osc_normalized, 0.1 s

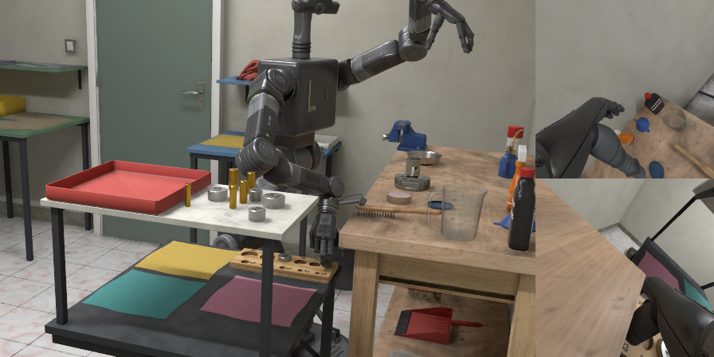R 301 -306 45, 1 -1 -100, 37 -93 1, 36, tips 15 21 124, 24 72 125, 6 72 125, -10 41 63, -22 40 55. L 504 -10 680, 0 0 -100, -100 0 0, 96, tips 15 12 123, 21 -106 124, 4 -106 125, -13 -107 122, -28 -104 102. Base. Camera 1168 -1948 767, -54 81 -25, 83 56 3

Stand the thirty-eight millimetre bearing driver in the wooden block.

[0.000, 0.000, 0.000, 0.000, 0.000, 0.000, 0.24, 0.000, 0.000, 0.000, 0.000, 0.000, 0.000, 0.000, 0.000, 0.000, 0.000, 0.000, 0.000, 0.001, -0.001, 0.008, 0.000, 0.000, 0.000, 0.000, 0.000, 0.000, -1.00, 0.000, 0.000, 0.000, 0.000, 0.000, 0.000, 0.000, 0.000, 0.000, 0.000, 0.000, 0.000, 0.000, 0.000, 0.000, 0.000, 0.000, 0.000]
